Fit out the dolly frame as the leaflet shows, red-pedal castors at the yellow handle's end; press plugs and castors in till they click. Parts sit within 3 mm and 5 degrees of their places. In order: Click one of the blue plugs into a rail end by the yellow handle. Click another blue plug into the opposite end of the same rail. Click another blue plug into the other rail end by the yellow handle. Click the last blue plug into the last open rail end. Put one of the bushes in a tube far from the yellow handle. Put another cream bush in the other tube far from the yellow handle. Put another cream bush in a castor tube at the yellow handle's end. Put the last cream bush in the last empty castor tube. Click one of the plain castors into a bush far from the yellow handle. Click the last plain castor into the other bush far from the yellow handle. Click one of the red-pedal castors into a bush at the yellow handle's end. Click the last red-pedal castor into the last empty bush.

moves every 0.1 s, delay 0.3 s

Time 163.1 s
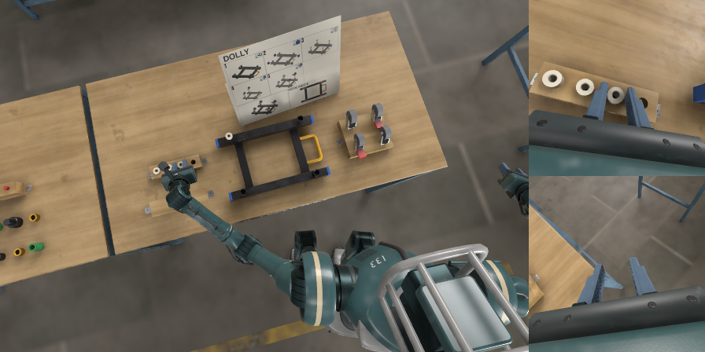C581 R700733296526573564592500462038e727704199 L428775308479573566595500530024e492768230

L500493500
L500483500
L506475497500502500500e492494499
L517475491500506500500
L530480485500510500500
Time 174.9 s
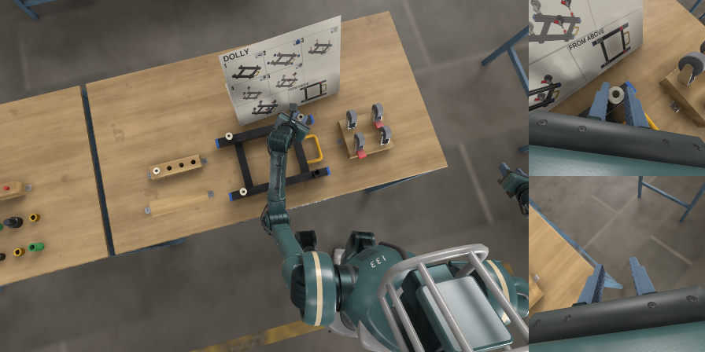C581 R700733296526573564592500462038e727703199 L540762349539568562585500447023e517768253

L500500500500500500500
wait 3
L500500500500500500514
hold
hold
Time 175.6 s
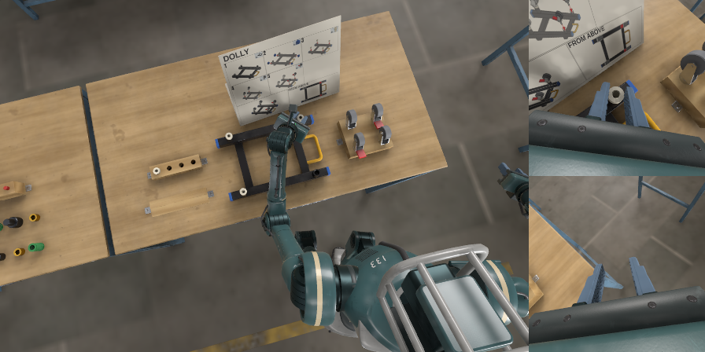C581 R700733296526573564592500462038e727703199 L540763349539567563585500447023e517768253

hold
L499495499
L498484497
L491475495500498500500
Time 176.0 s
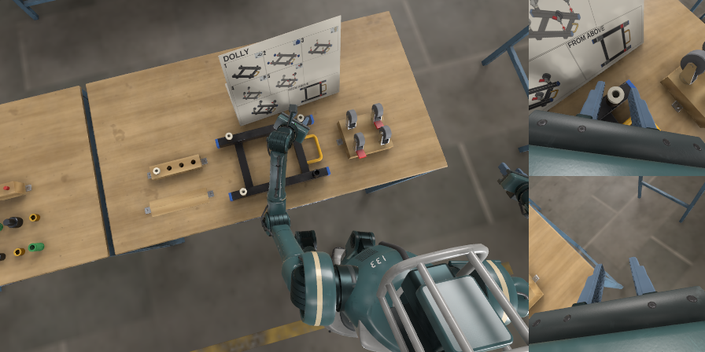C581 R700733296526573564592500462038e727703199 L540763349539567563585500447037e517768253

L476477492500495500500
L462485490499492500500
L452493489499490500500
L448498488499489500500e479502486
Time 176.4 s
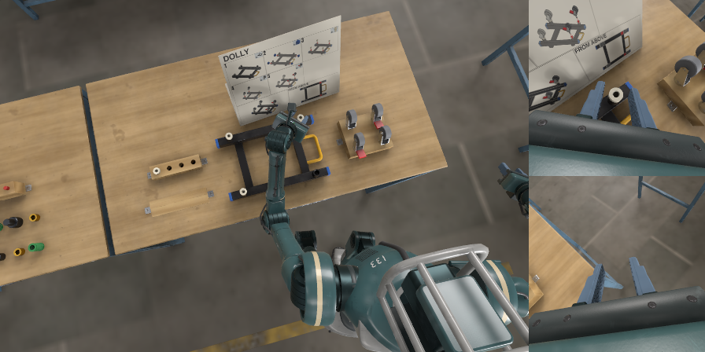C581 R700733296526573564592500462038e727703199 L535754347537567564586500450037e515766255

L446501486499488500500e479502483
L447501485499488500500e481501484
L447501485499489500500
L447501485499489500500
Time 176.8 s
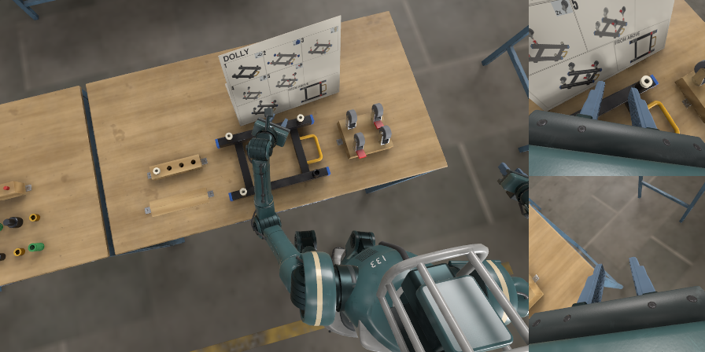C581 R700733296526573564592500462038e727703199 L514753341527568568593500464037e507767250

L447501485499488500500
L447501484499488500500
L447500483500489500500e483497486
L447500482500489501500
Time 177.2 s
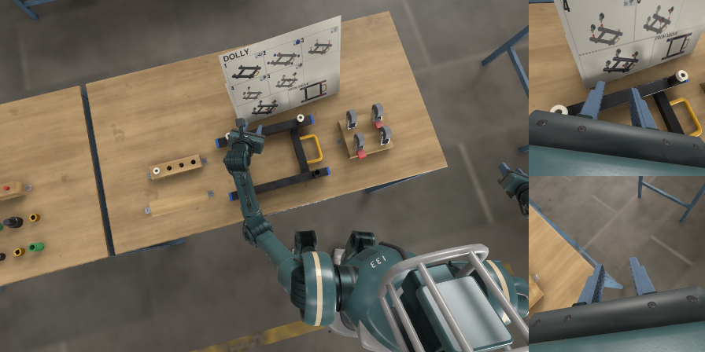C581 R700733296526573564592500462038e727703199 L491753335515569571598499480037e500767244

L448500482499489501500
L448501481499489500500
L448502481499489500500
L448503480499488500500
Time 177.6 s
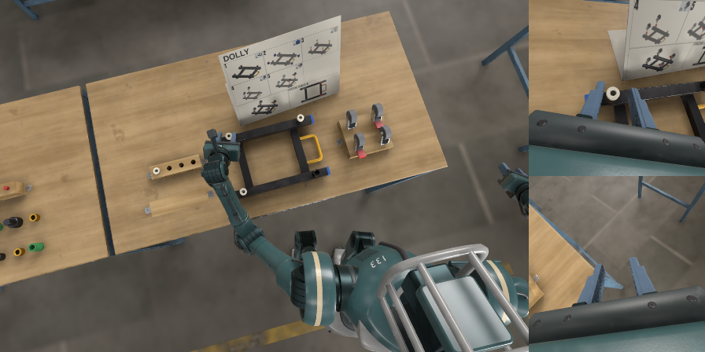C581 R700733296526573564592500462038e727703199 L468753327503569572600499497037e493765238

L450505480499489500500e487495488
L449507479499489501500e487494488
L449510479499489501500e489495489
L450512479499489500500e491495491
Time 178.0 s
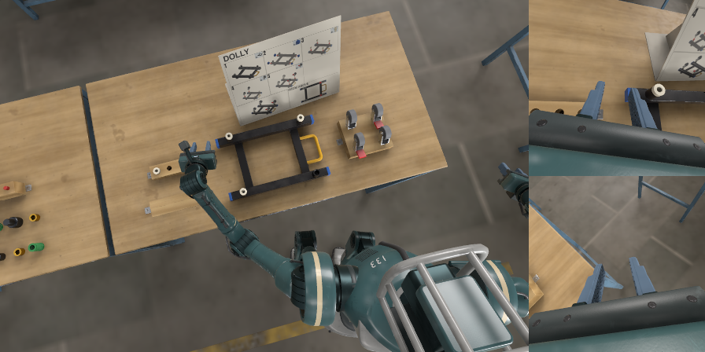C581 R700733296526573564592500462038e727703199 L447754318492570571599499513037e488763234

L451514478499489500500e491496491
L453516478499489500500e492496492
L454517479499490501500e493495493
L460516481500491501500e493495494
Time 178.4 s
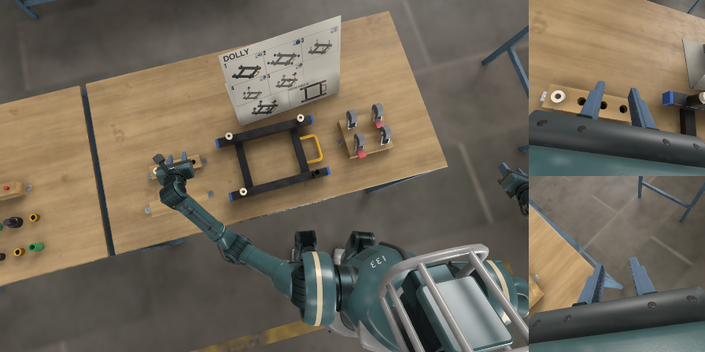C581 R700733296526573564592500462038e727703199 L426759308481571568596499528037e484761230

L469512485500493500500
L481508490500495500500
L491503495
hold
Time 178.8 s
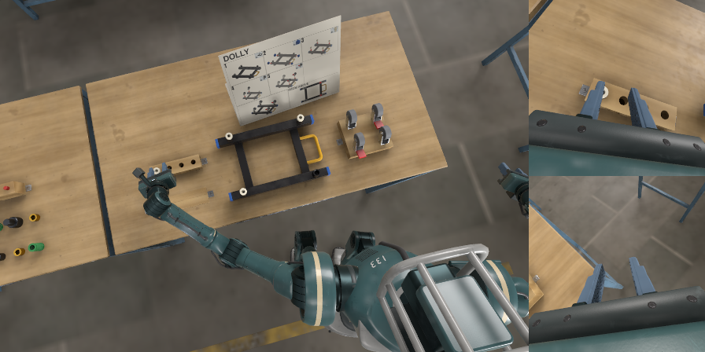C581 R700733296526573564592500462038e727703199 L409765300472571565592499540037e481759227

hold
hold
L499511505499500500500
L498521510499501500500
L498523509
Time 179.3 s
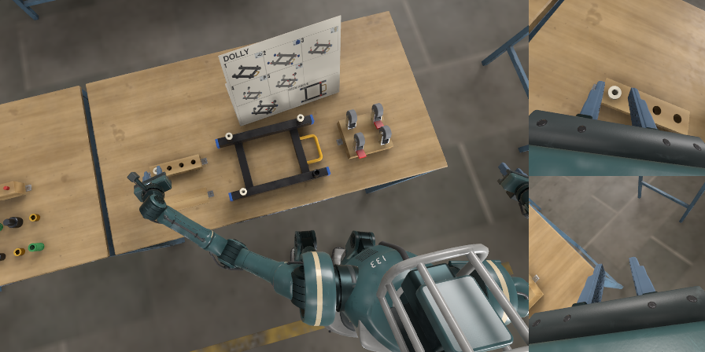C581 R700733296526573564592500462038e727703199 L406766299471571564591500542037e480758227

L498517505
L500509502
L500503501
L500500500
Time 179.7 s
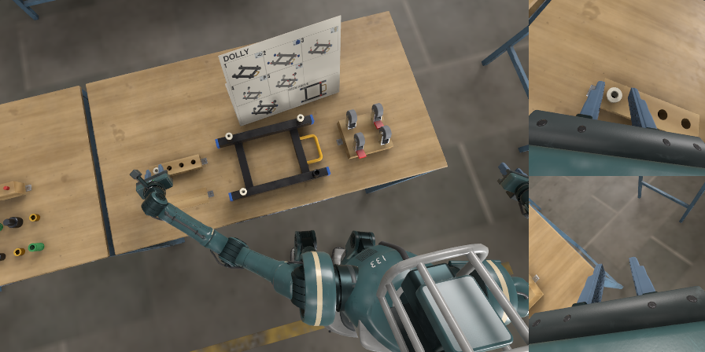C581 R700733296526573564592500462038e727703199 L406774302471572564591500541037e481759229

hold
hold
hold
L500500500500500500463
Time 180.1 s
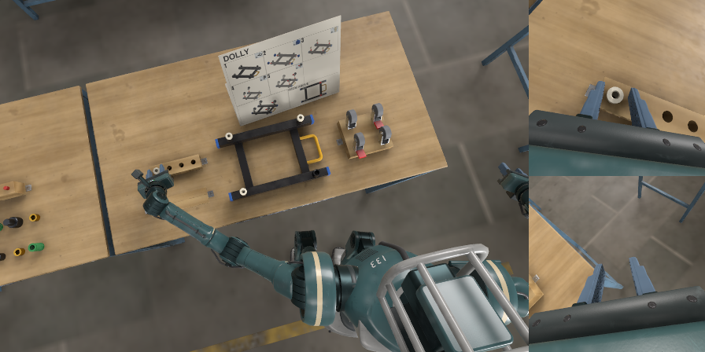C581 R700733296526573564592500462038e727703199 L406775302471572564591500541037e482759229

hold
hold
hold
hold
hold
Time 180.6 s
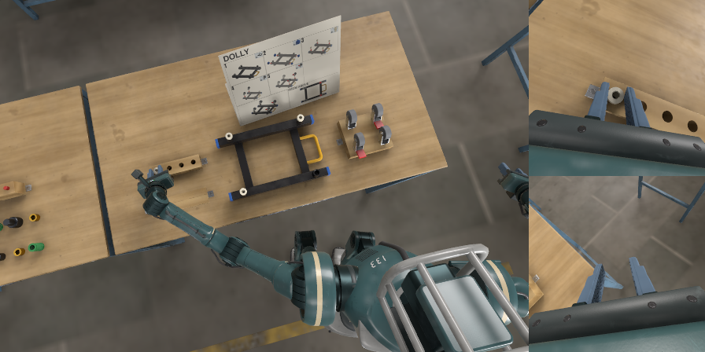C581 R700733296526573564592500462038e727703199 L405775302471572564591500541023e482759229

L500494500
L500483500
L508475501500502500500
L521477504500506500500
L538483508500511499500
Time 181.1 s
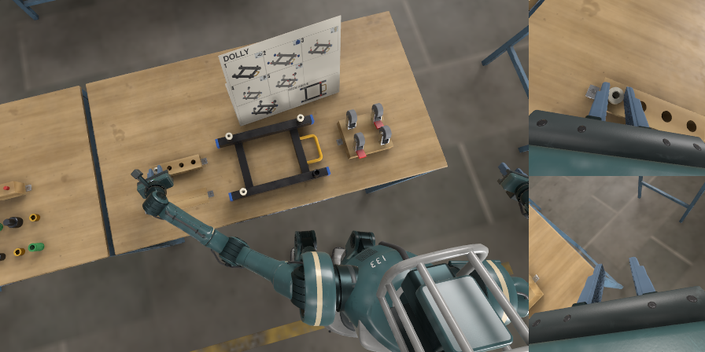C581 R700733296526573564592500462038e727703199 L405772302471572564591500541023e481758229

L548489508500514500500e509511494
L553495508500516500500e511513492
L556496507500517500500
L557496506500517500500
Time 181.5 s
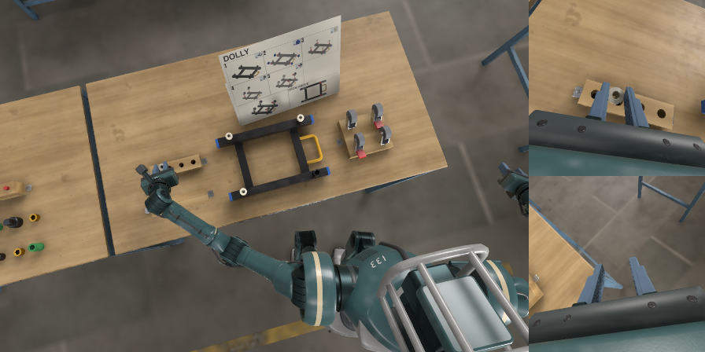C581 R700733296526573564592500462038e727703199 L419764305479572567596501529023e483761228

L557496505500517500500
L557496503500517499500
L557496502500517499500e510509495
L557496501500517500500
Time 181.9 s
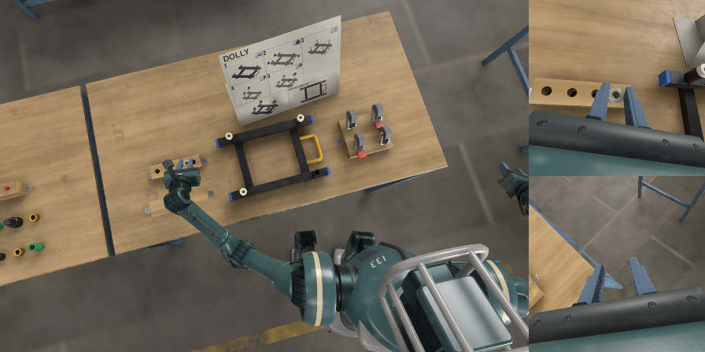C581 R700733296526573564592500462038e727703199 L440763307494572570600501508023e488765226

L556496499500517500500
L556496498500517499500
L557496497500517499500
L557495496500517500500
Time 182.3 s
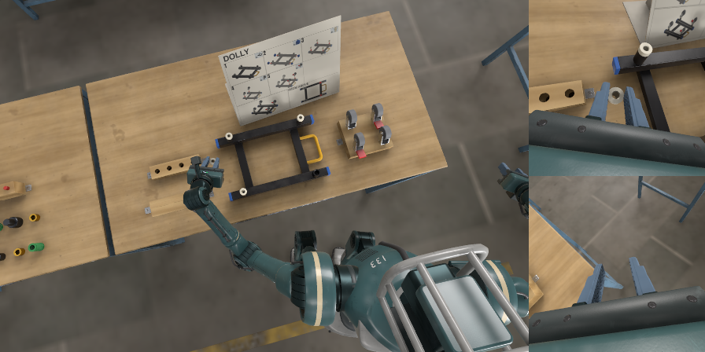C581 R700733296526573564592500462038e727703199 L467760308513571569598501481023e494770225

L555495494500517500500e506503498
L557495493500518500500e497500492
L556495491500518500500e494498492
L555496490500518499500e490496493
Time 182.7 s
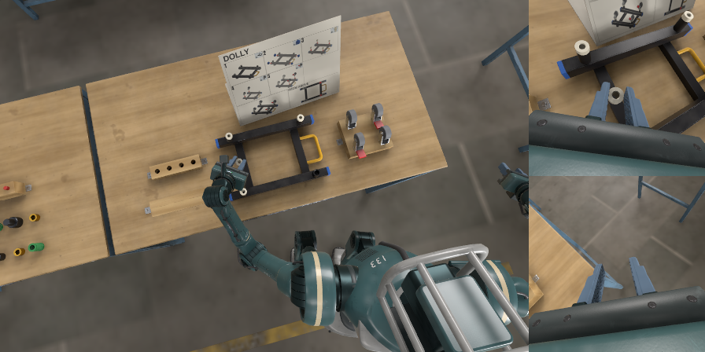C581 R700733296526573564592500462038e727703199 L491758307529572563590501457023e498773224

L555495489500518499500e493496497
L555495487500518500500e498498503
L555494486500518500500e493494504
L553495485500518499500e493494507
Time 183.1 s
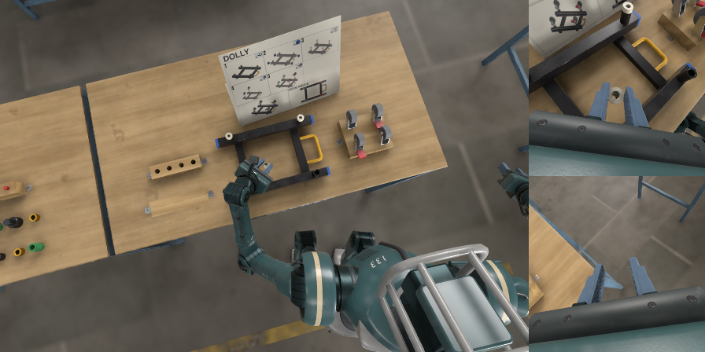C581 R700733296526573564592500462038e727703199 L514757303545572554576501435023e495771222

L550495485500518499500
L543496486500515500500
L531497489500511500500
L519498493500507499500
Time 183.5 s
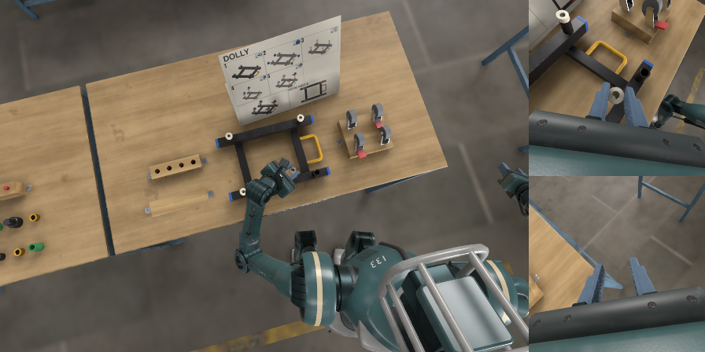C581 R700733296526573564592500462038e727703199 L537754297557572540557501418023e494770225

hold
L502499500500501500500
hold
hold
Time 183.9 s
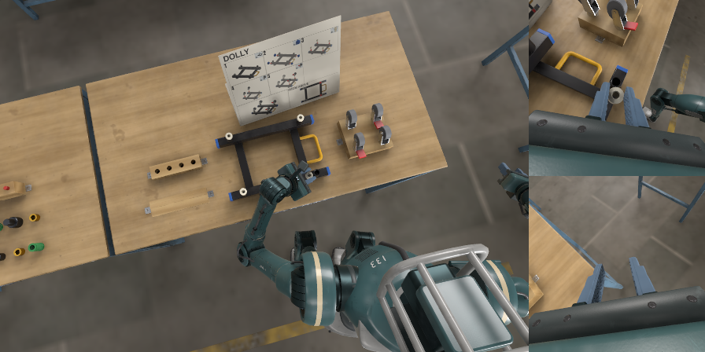C581 R700733296526573564592500462038e727703199 L546754294562571533547500412023e495770228

L511501506
L521503512499500500500
L520506511
L512509507499500500500
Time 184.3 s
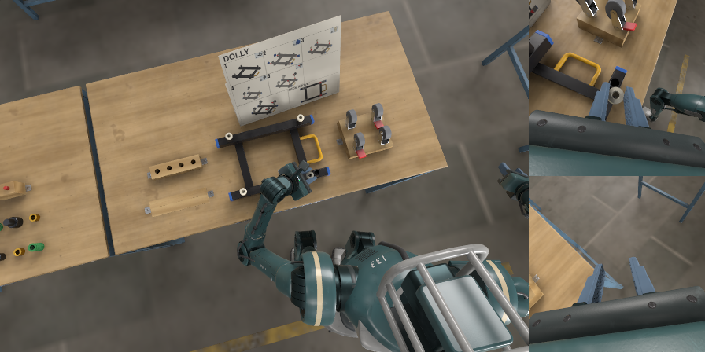C581 R700733296526573564592500462038e727703199 L548754295561572533547501412023e496770230

L506512503
L502515501
L500515500
L499514500
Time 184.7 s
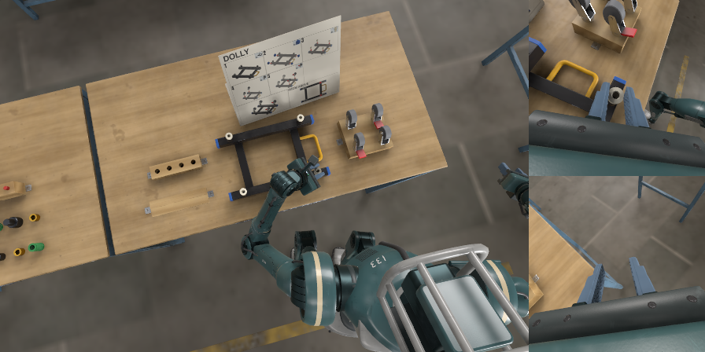C581 R700733296526573564592500462038e727703199 L554757298561572532547499412023e499771233

L499509500
hold
hold
L500500500500500500500
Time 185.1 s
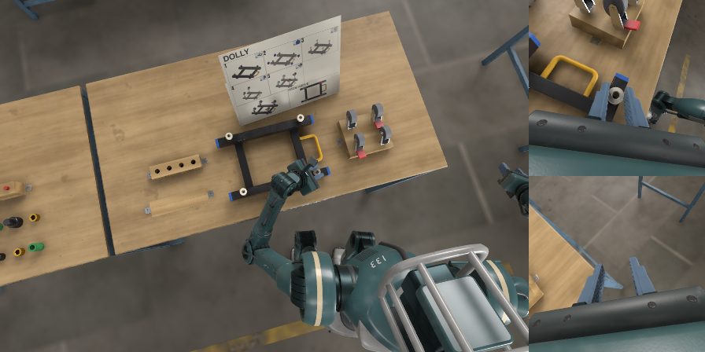C581 R700733296526573564592500462038e727703199 L554762298562572532547499412023e499772228

hold
hold
hold
L500500500500500500527
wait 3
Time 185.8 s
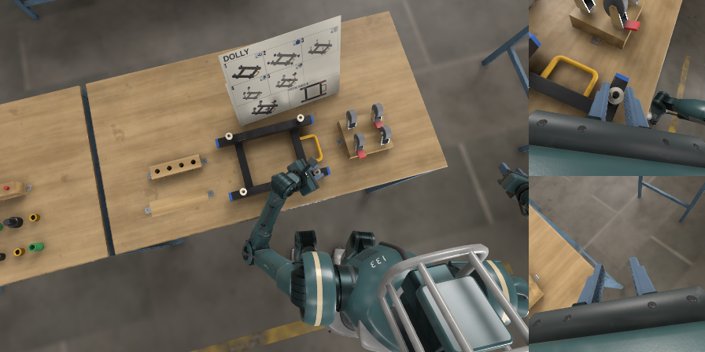C581 R700733296526573564592500462038e727703199 L554762298562572532547499412023e499773228

hold
hold
hold
L499490501
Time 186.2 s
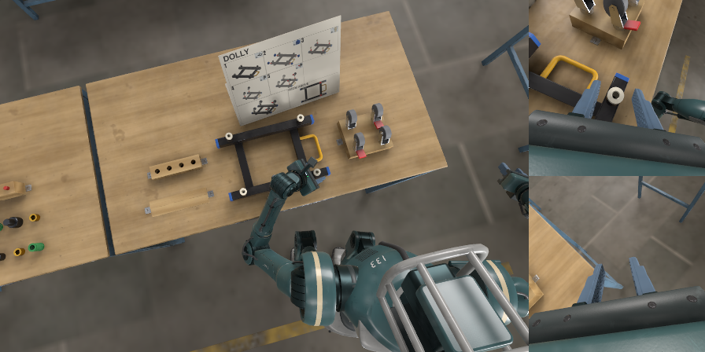C581 R700733296526573564592500462038e727703199 L554762298562572532547499412050e499773228

L500477503
L506466510502501498500
L513461519503502495500
L518460524503503494500
L519461525503503494500
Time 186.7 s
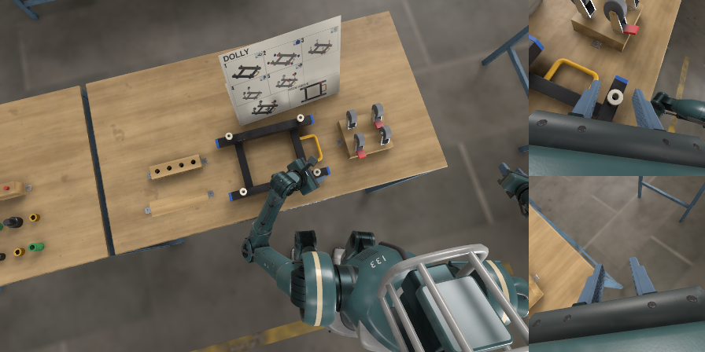C581 R700733296526573564592500462038e727703199 L554756299562571533547500412050e499770236

L515468521503502495500
L511477515502501496500
L506488508501501497500
L502495503
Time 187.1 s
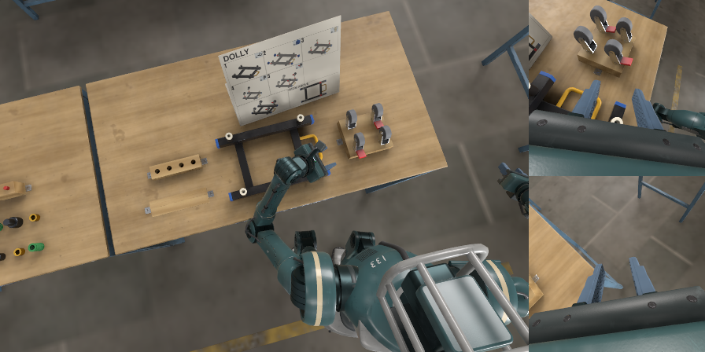C581 R700733296526573564592500462038e727703199 L561739310569564533543500410050e504763252

hold
hold
hold
L500500501
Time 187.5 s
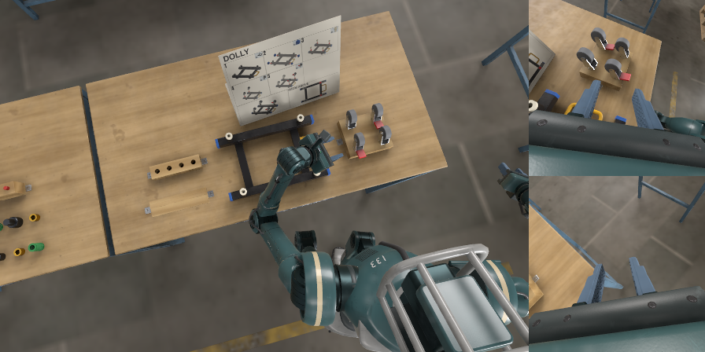C581 R700733296526573564592500462038e727703199 L563735312571562533542500409050e506762255

L502499503502499500500
L505496506503499500500
L507493509505498499500
L509490512507497499500e501497504
L511487515510497499500e500495506
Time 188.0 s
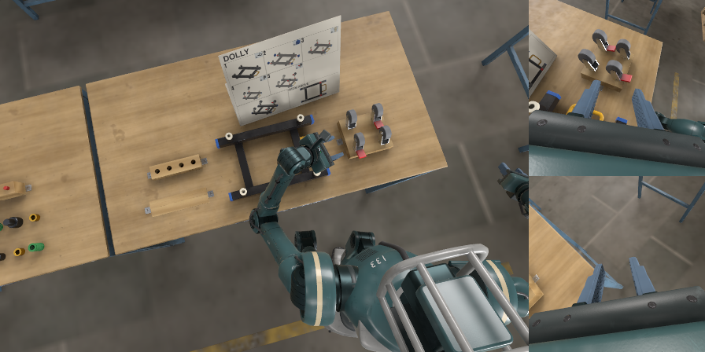C581 R700733296526573564592500462038e727703199 L564734314571561535543502410050e506762256

L513483518512496499500e501494508
L516481520514496498500e503494508
L518476521516496498500e504493509
L520472522519496498500e505491511
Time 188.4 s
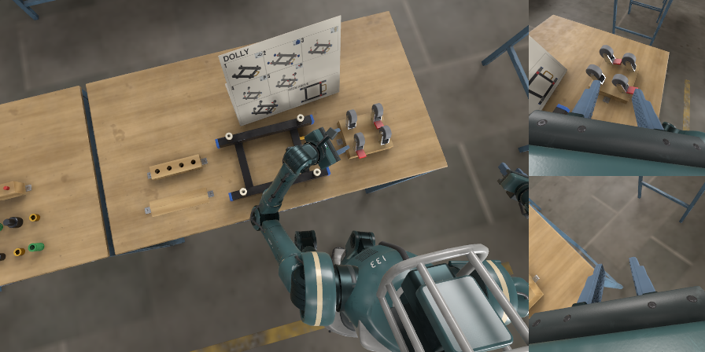C581 R700733296526573564592500462038e727703199 L569729320570555546547513413050e507760259

L521467521521497498500e504490512
L523463519524497498500e504489512
L525458516526497498500e505488513
L527455512528498498500e505486514
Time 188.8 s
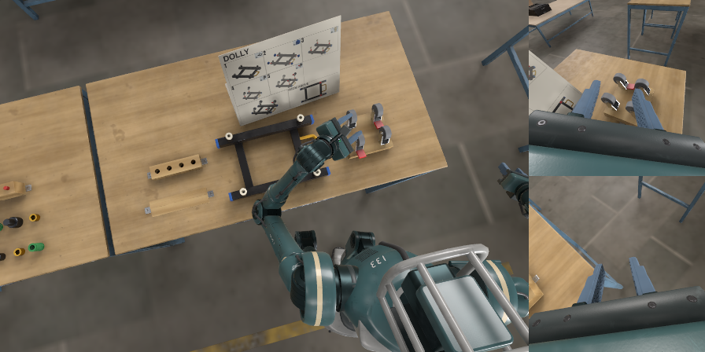C581 R700733296526573564592500462038e727703199 L577717330568538563552535422050e509756263

L529452507530500499500e504485514
L530452502531501500500e505483514
L531452496532502500500e503482513
L532454491534504501500e502481513
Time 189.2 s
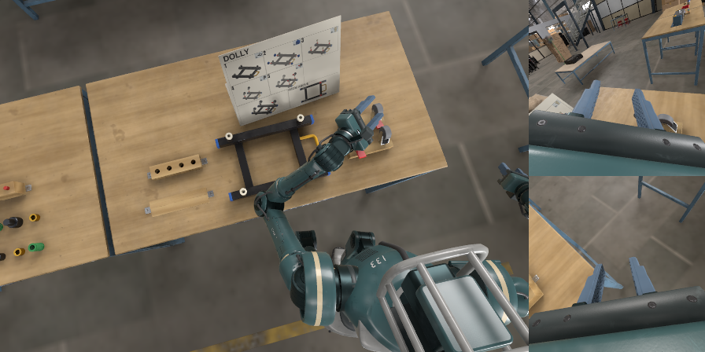C581 R700733296526573564592500462038e727703199 L589698336566509574554562444050e511750269

L533457486535505502500e501479513
L534463481535507503500e501477512
L534470477535508504500e500476511
L533477473535509506500e500475511
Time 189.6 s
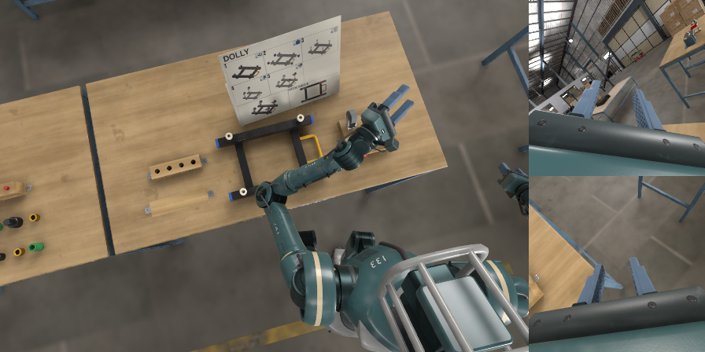C581 R700733296526573564592500462038e727703199 L603678333570475567550584478050e512741275

L534485469537510508500e500473511
L533494464538510510500
L534504458541512513500
L536514452544513515500
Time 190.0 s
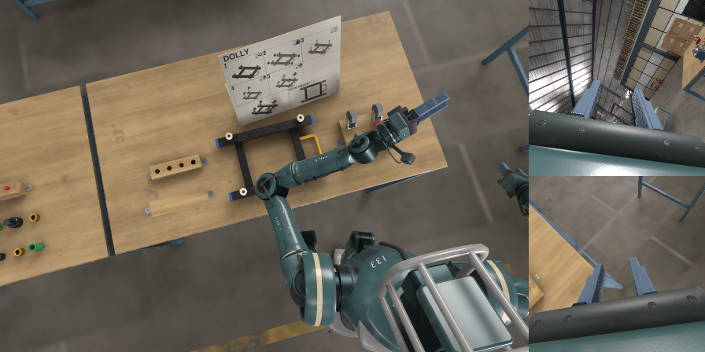C581 R700733296526573564592500462038e727703199 L617668323581454538541589519050e512731280

L537528446549515518500e511471509
L536543443552516520500e518471509
L532556446553516521500e520471508
L525564453553517521500e521474506
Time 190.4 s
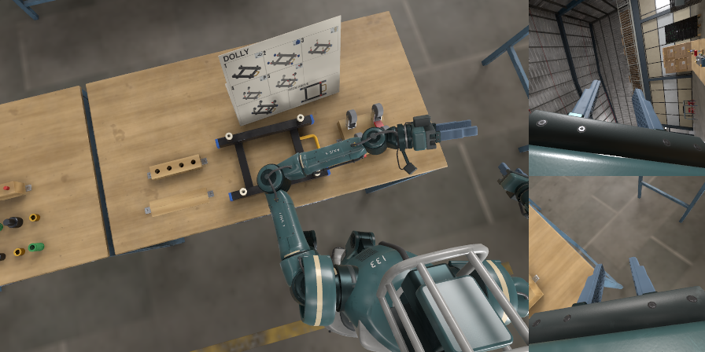C581 R700733296526573564592500462038e727703199 L633673303593465493531569566050e515719284

L517566466550517521500e523474505
L509567478549517521500e525475504
Re500501500 L503567490548517522500e524477502
L497562502545516522500e523477500
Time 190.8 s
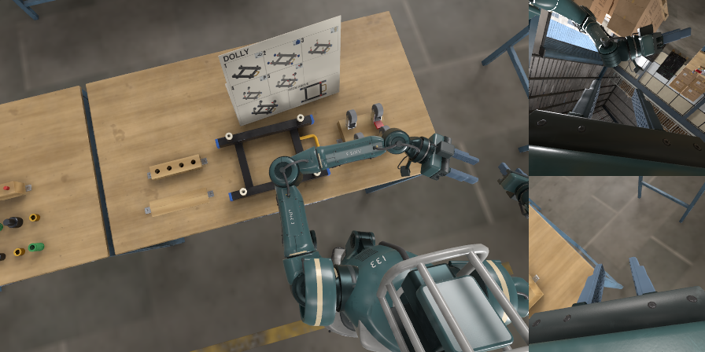C581 R700733296526573564592500462038e727703199 L645699283591515461537516592050e524708287

L492556513543514523500e523479499
L487548523541514523500e523480498
L484539530539513523500e521480497
L482530535536511523500e520482496
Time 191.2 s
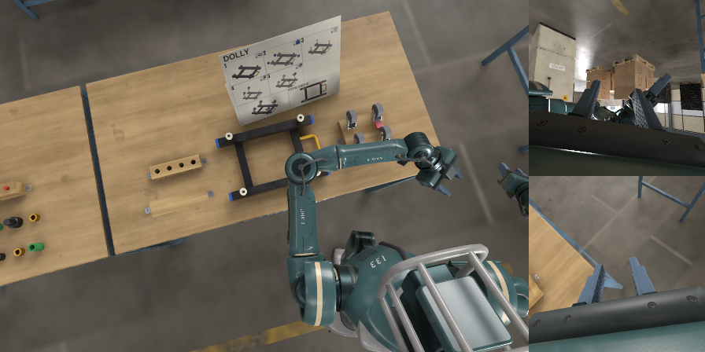C581 R700733296526573564592500462038e727704199 L644726283567568470560475576050e534699288

L481519539535510523500e520482495
L480510540533508523500e519485495
L481501539530506521500e517484494
L483494537528505520500e516486494
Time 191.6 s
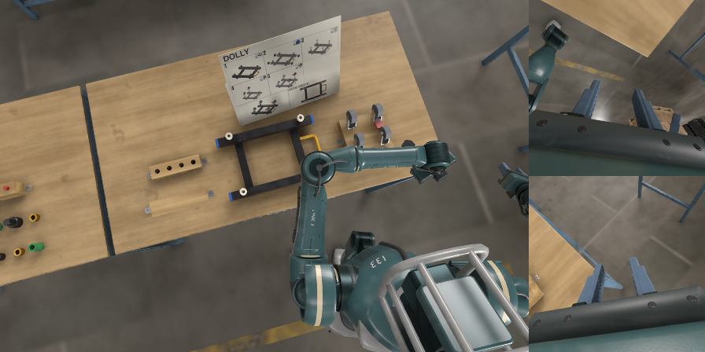C581 R700733296526573564592500462038e727704199 L636739297535594505583467546050e543691286

L484489533525504519500e515489494
L486485529523503517500e513489494
L488484525520502515500e512492495
L491483521517501513500e510492495
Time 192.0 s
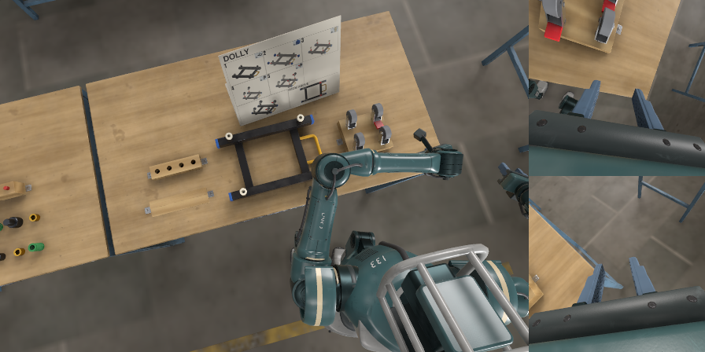C581 R700733296526573564592500462038e727703199 L628737312507591542594480527050e549685284

L492483517515500511500e509492495
L494484513513500509500e507494496
L495487510511500507500e505496497
L496490507508500505500e504497498
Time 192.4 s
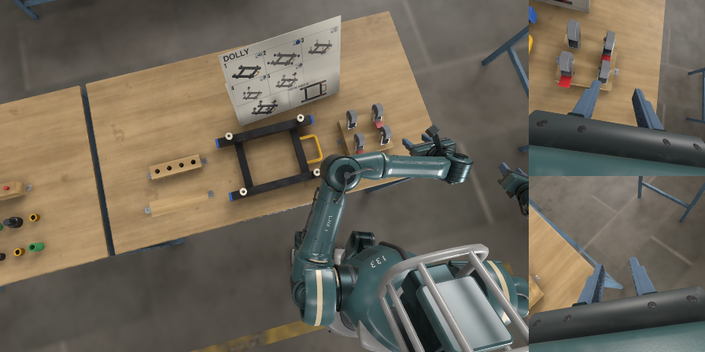C581 R700733296526573564592500462038e727703199 L623730322491577564597494522050e554682282

L498493504505500504500e504498498
hold
L500499501
hold
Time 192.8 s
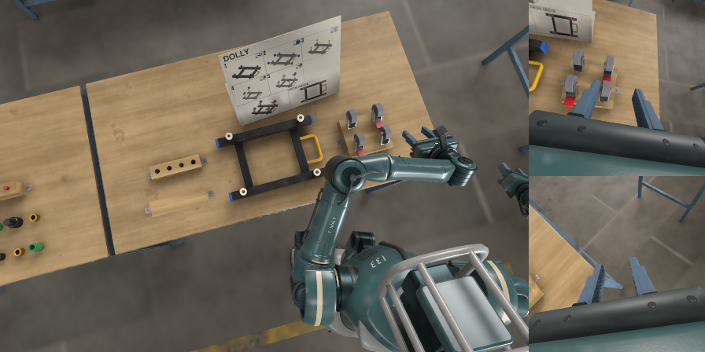C581 R700733296526573564592500462038e727704199 L622725325485568572598499521050e555681281

hold
hold
L499512498
L499524496499499500500
L498535495498499499500
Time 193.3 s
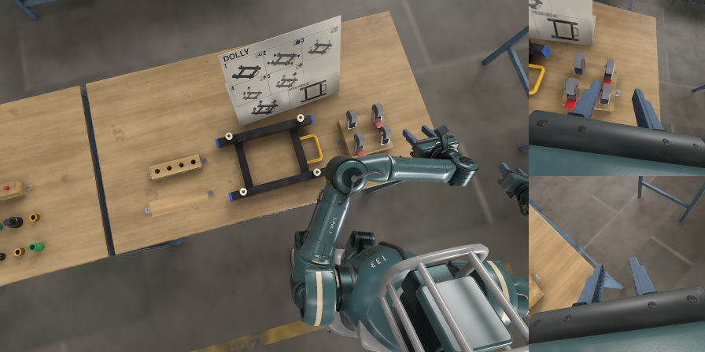C581 R700733296526573564592500462038e727704199 L622725325484567573598500521050e556680281

L498541493498499499500
L497545493498498499500
L498544493498498500500
L497542497498498500500
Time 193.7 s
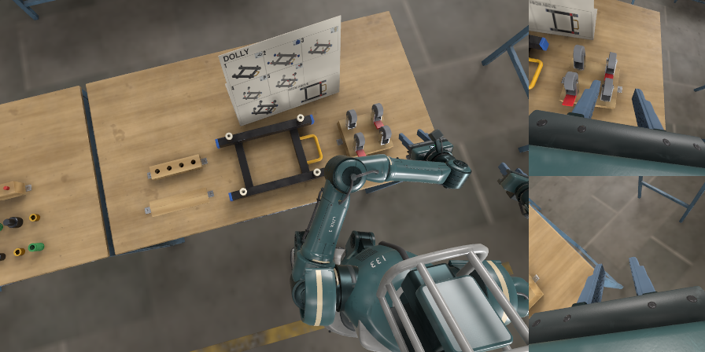C581 R700733296526573564592500462038e727704199 L621736323484568571598500522050e556687283

L497537502
L497529507
L497518509499500500500
L498508506
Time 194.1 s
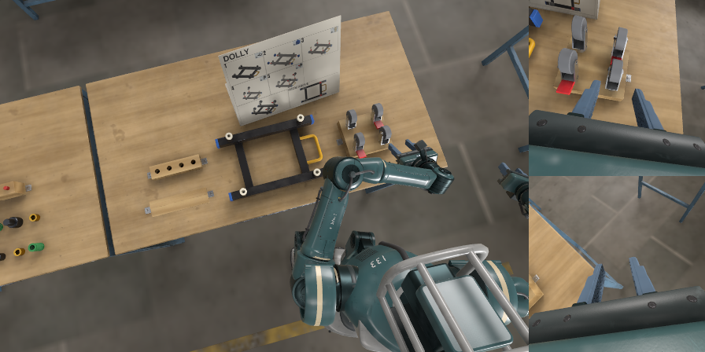C581 R700733296526573564592500462038e727704199 L620755322482570569597500525050e558696284

hold
hold
L498507508
L496514516
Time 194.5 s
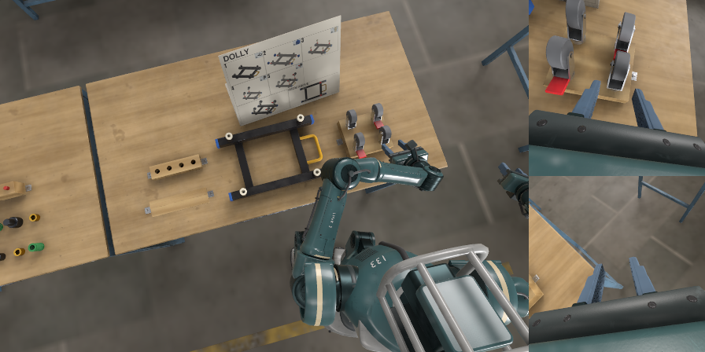C581 R700733296526573564592500462038e727704199 L619761324482571569597500525050e558699285

L496517518
L497515515
L497514513501500499500
L497512511
